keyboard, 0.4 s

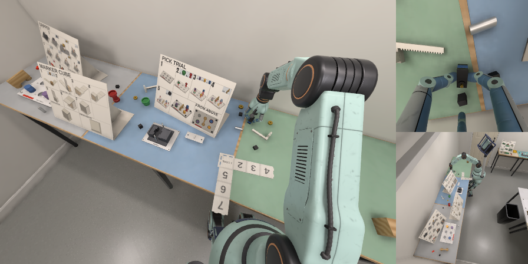R 309 679 504, -1 100 0, -41 0 91, 72, tips 0 -18 147, 15 10 147, -84 48 139. Base. Head 5 59. Camera 706, 0 86 52, 100 0 0

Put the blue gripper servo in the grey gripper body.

> a2 r20 s2 i1 e1 x15
